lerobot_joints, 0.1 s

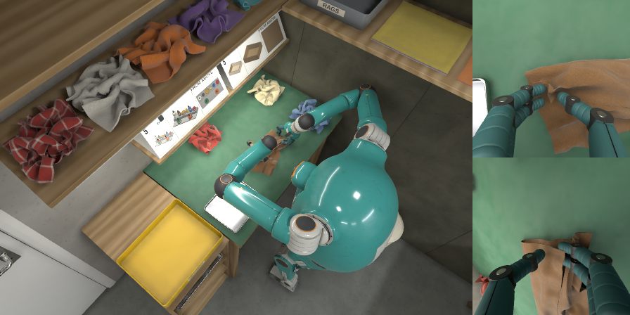R joints 39 72 -52 132 -140 73 77, 397 -267 24, 42 0 -91, -90 11 -42, 20, tips 0 -18 145, 12 19 147, -12 19 147. L joints 87 21 -85 96 -118 79 0, 420 -58 27, 26 0 -96, -13 -99 -3, 18, tips 0 18 145, 12 -17 147, -12 -17 146. Torso joints 478. Base. Camera 11 637 1422, 30 -41 -86, -79 -61 1
{"right_j1.pos": 39.1, "right_j2.pos": 72.1, "right_j3.pos": -52.1, "right_j4.pos": 131.6, "right_j5.pos": -139.7, "right_j6.pos": 73.2, "right_j7.pos": 77.3, "right_grip.pos": 16, "right_thumb_x.pos": 0.0, "right_thumb_y.pos": -18.1, "right_thumb_z.pos": 145.4, "right_index_x.pos": 11.5, "right_index_y.pos": 18.8, "right_index_z.pos": 146.6, "right_middle_x.pos": -11.5, "right_middle_y.pos": 18.5, "right_middle_z.pos": 146.8, "left_j1.pos": 87.0, "left_j2.pos": 20.9, "left_j3.pos": -85.3, "left_j4.pos": 95.9, "left_j5.pos": -118.2, "left_j6.pos": 79.5, "left_j7.pos": -0.5, "left_grip.pos": 14, "left_thumb_x.pos": 0.0, "left_thumb_y.pos": 18.3, "left_thumb_z.pos": 145.1, "left_index_x.pos": 11.5, "left_index_y.pos": -16.7, "left_index_z.pos": 146.5, "left_middle_x.pos": -11.5, "left_middle_y.pos": -17.2, "left_middle_z.pos": 146.1, "t1.pos": 478.2, "forward.pos": 0.0, "left.pos": 0.0, "turn_left.pos": 0.0}

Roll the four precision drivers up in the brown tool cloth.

{"right_j1.pos": 41.0, "right_j2.pos": 73.1, "right_j3.pos": -52.3, "right_j4.pos": 131.8, "right_j5.pos": -136.5, "right_j6.pos": 73.6, "right_j7.pos": 73.5, "right_grip.pos": 16, "right_thumb_x.pos": 0.0, "right_thumb_y.pos": -19.6, "right_thumb_z.pos": 145.4, "right_index_x.pos": 11.5, "right_index_y.pos": 20.2, "right_index_z.pos": 146.7, "right_middle_x.pos": -11.5, "right_middle_y.pos": 18.4, "right_middle_z.pos": 146.7, "left_j1.pos": 87.5, "left_j2.pos": 21.5, "left_j3.pos": -84.3, "left_j4.pos": 96.1, "left_j5.pos": -116.6, "left_j6.pos": 80.2, "left_j7.pos": -0.8, "left_grip.pos": 15, "left_thumb_x.pos": 0.0, "left_thumb_y.pos": 18.7, "left_thumb_z.pos": 145.9, "left_index_x.pos": 11.5, "left_index_y.pos": -17.5, "left_index_z.pos": 147.0, "left_middle_x.pos": -11.5, "left_middle_y.pos": -18.2, "left_middle_z.pos": 146.1, "t1.pos": 478.1, "forward.pos": -0.1, "left.pos": 0.1, "turn_left.pos": 0.0}
